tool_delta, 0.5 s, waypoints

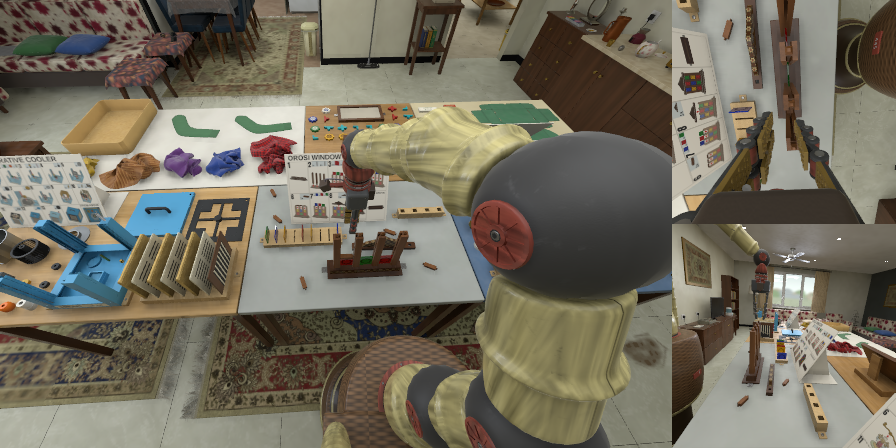R 51 628 451, -1 100 1, 3 1 -100, 28. Base. Camera 915, 0 81 58, 100 0 0

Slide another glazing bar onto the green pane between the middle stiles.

R587418567499501525500 B500500500
